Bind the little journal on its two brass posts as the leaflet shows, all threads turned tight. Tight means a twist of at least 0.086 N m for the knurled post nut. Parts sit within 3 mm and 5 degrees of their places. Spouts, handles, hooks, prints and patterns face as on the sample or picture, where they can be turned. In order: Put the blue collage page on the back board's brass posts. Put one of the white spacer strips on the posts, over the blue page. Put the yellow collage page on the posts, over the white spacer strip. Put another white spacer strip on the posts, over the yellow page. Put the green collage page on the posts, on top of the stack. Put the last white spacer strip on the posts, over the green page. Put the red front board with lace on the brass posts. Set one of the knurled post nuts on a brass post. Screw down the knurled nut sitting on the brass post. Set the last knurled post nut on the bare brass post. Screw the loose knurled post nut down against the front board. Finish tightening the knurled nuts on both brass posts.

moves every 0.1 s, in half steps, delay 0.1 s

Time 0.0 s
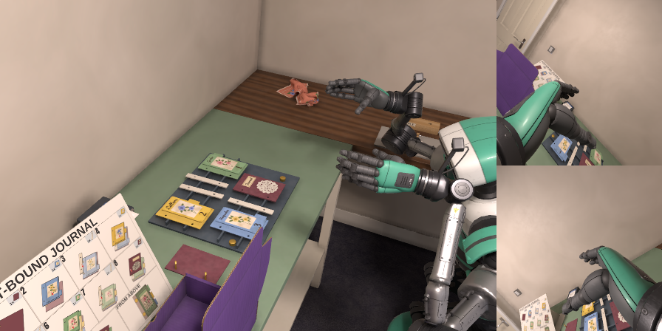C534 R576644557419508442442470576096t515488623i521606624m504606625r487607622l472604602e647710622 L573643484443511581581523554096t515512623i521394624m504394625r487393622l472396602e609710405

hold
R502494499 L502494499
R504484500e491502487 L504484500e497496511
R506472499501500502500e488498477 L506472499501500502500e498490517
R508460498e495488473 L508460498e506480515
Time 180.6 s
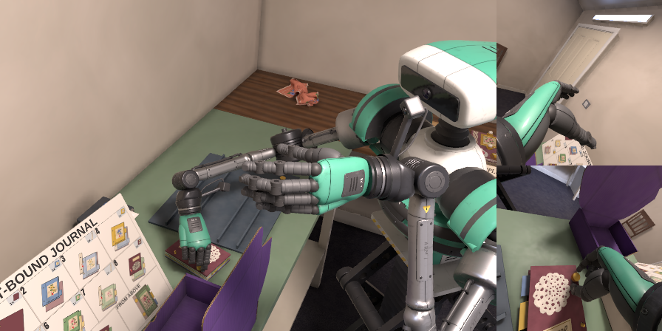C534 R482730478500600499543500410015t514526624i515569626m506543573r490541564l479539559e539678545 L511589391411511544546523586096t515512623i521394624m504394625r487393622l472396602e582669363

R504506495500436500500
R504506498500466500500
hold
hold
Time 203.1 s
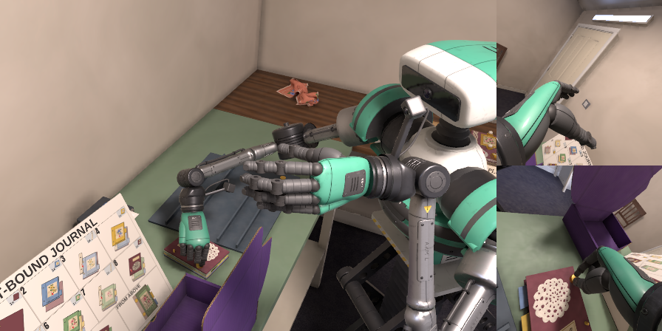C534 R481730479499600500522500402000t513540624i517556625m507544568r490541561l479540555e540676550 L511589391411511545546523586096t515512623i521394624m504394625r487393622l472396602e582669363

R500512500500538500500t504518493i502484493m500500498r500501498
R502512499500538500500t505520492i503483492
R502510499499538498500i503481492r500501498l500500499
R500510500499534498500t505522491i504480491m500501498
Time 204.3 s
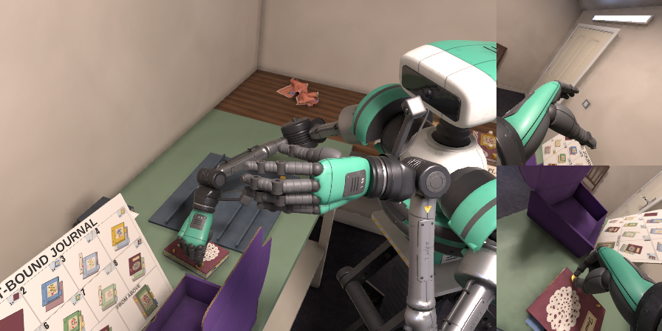C534 R481730479499600500466500406000t512540624i518556625m507545564r490542557l478542551e547677559 L512589391411511545546523586096t515512623i521394624m504394625r487393622l472396602e582669363

R502514499500542500500
R499514498499538498500
R499514498501524497500
hold
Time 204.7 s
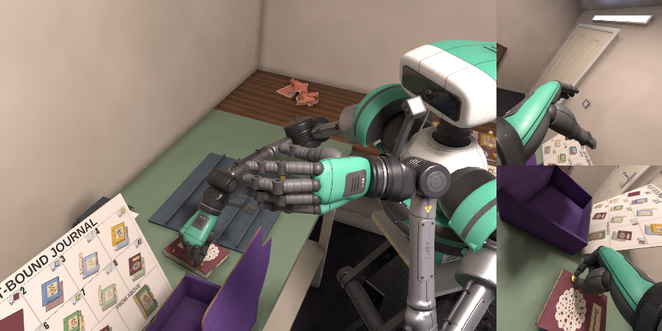C534 R481730478499600500442500419000t511540624i518555625m507545564r490542557l478542551e550677561 L512589391411511545546523586096t515512623i521394624m504394625r487393622l472396602e582669363

hold
hold
R500514500500512500500
R500514500500522500500
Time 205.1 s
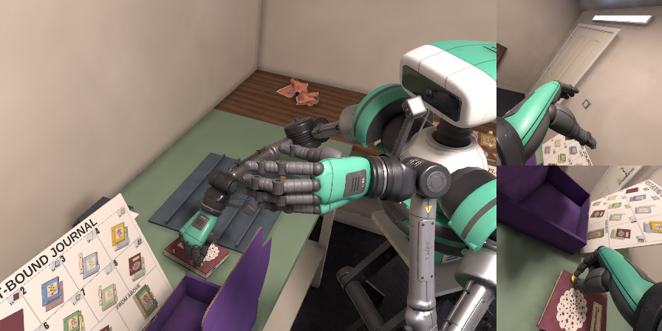C534 R481730478499600501440500420000t511540624i518555625m507545564r490542557l478542551e550678561 L512589391411511545546523586096t515512623i521394624m504394625r487393622l472396602e582669363

R500516500499526498500
R500516500501526497500
R500514500501518497500
hold
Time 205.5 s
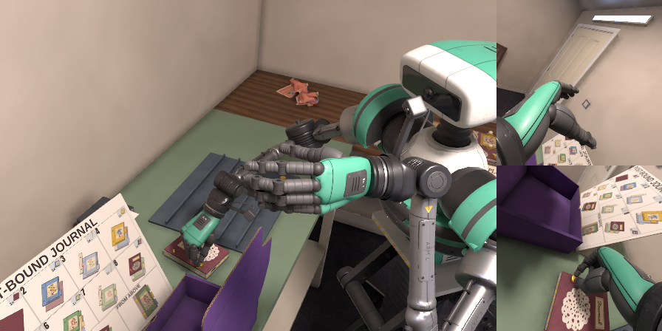C534 R481730478499600500427500432000t511540624i518555625m507545564r490542557l478542551e551679561 L512589391411511545546523586096t515512623i521394624m504394625r487393622l472396602e582669363

hold
R502514499500500500500
hold
hold
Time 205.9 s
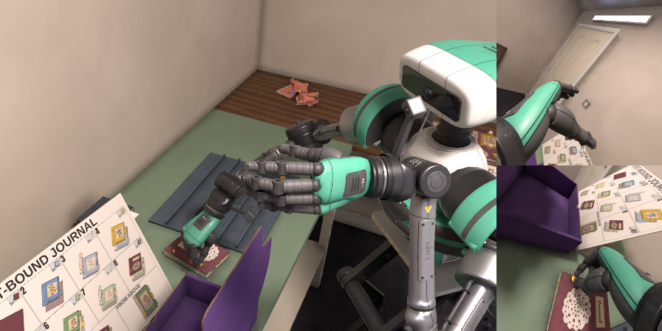C534 R481730478499600500426499433000t511540624i518555625m507545564r490542557l478542551e552679561 L512589391411511545546523586096t515512623i521394624m504394625r487393622l472396602e582669363

R500516500501510497500
R500516500501522497500
R500516500499528498500
R500516500499526498500
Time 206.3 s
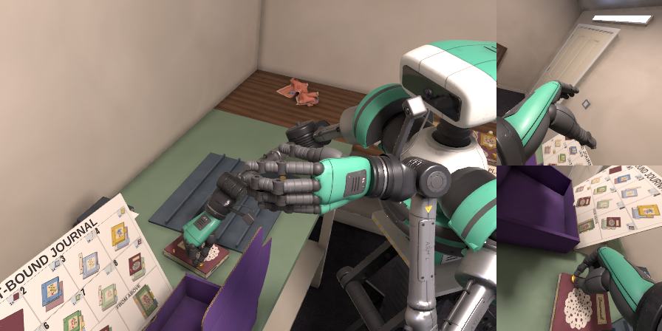C534 R481730478499600500420500440000t511540624i518555625m507545564r490542557l478542551e552680561 L512589391411511545546523586096t515512623i521394624m504394625r487393622l472396602e582669363

R500516500502516499500
R500516500502506499500
hold
hold
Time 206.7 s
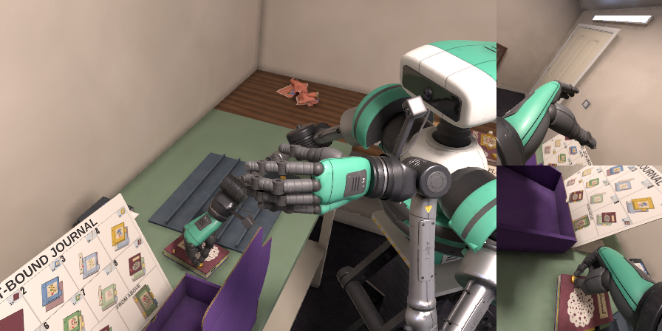C534 R481730478499600501415499448000t510540624i518555625m507545564r490542557l478542551e552682559 L512589391411511545546523586096t515512623i521394624m504394625r487393622l472396602e582669363

R497502499500500500500
hold
R497502499
hold
hold
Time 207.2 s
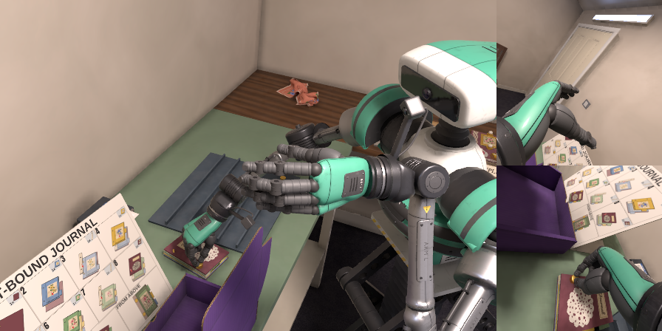C534 R481730478499600501415500448000t511540624i518556625m507545564r490542557l478542551e552682559 L511589391411511545546523586096t515512623i521394624m504394625r487393622l472396602e582669363

R500500500
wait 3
R503508501500494500500m500500499r500501499
R503514501499490498500t505516494i501486494m500499501r500500501l501499501
Rt504500498i499500498m500499505r500497503l501498505
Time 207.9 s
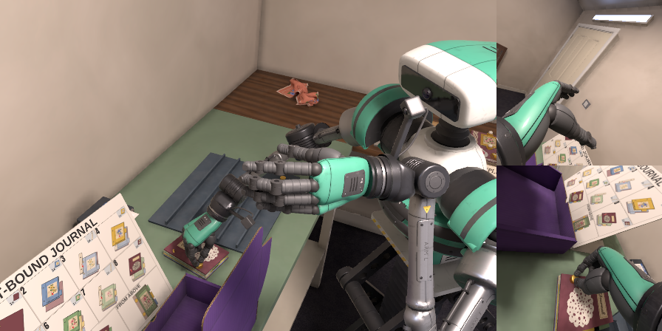C534 R481730478499600501415499448000t511540624i518556625m507545564r490543557l478542551e552682560 L511589391411511545546523586096t515512623i521394624m504394625r487393622l472396602e582669363

R503510501t504487500i498510500m500499510r500496507l501498507
R501506502t504484501i498512501r500498507l500499504
R501500502t504483502i498513502r500500505l500500502
Ri498509501m499500502r500501503l500500502
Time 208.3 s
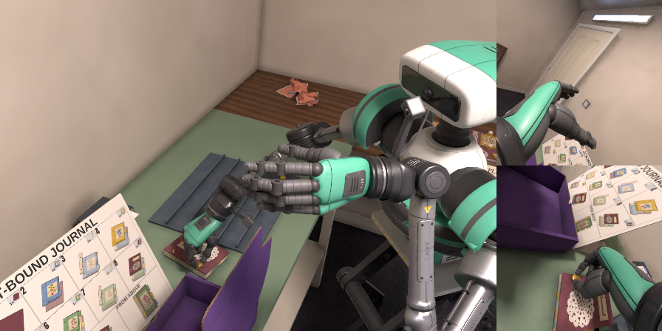C534 R481731478500600500417500444006t514532624i516563625m507544572r490539563l479540557e552681560 L511589391411511545546523586096t515512623i521394624m504394625r487393622l472396602e582669363

Rt501498500i500502500
Rt499502500i500498500
Rl500499501
R500498500500496500500
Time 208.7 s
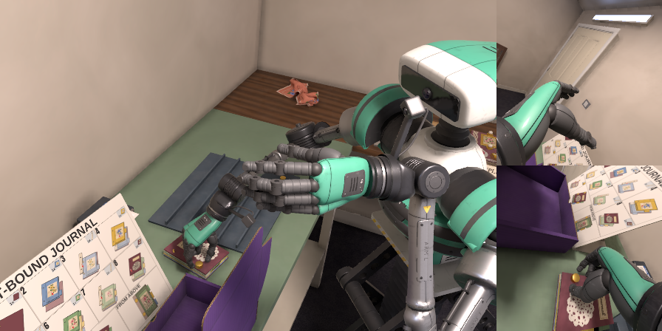C534 R481730478500600500417500444017t516524624i515570626m506544574r490540566l478540559e552681560 L511589391411511545546523586096t515512623i521394624m504394625r487393622l472396602e582669363

R502492499500478500500t500501500
R504486503500458500500
R503488505500432500500
R501496506500412500500
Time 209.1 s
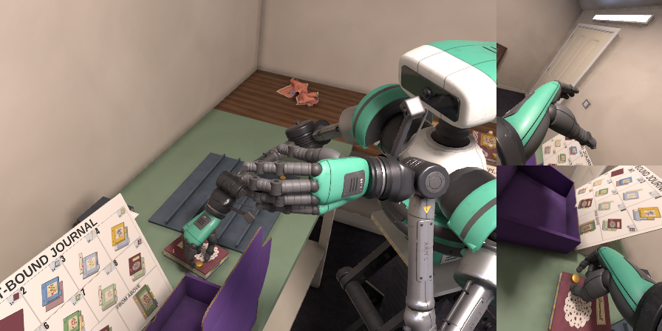C534 R482729478500600500426500433015t515526624i515568626m506544574r490540566l478539560e552679562 L511589391411511545546523586096t515512623i521394624m504394625r487393622l472396602e582669363

R498498505500400500500
R496498502499398498500
R496498502499398498500
R497498499498398501500
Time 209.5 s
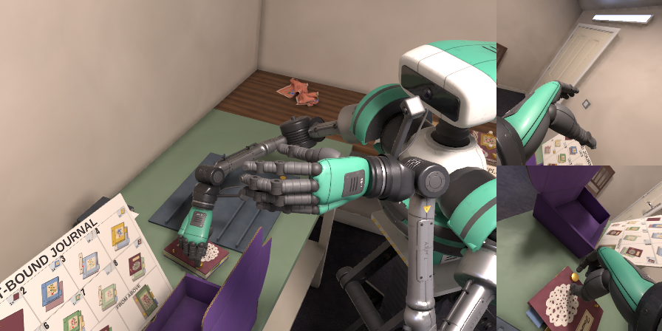C534 R482729480500600501484501401015t515526624i515568626m506544574r490540566l478539560e546676558 L511589391411511544546523586096t515512623i521394624m504394625r487393622l472396602e582669363

R499498498498398501500
R501500497500402500500
R503502496502418499500
R503502496502440499500
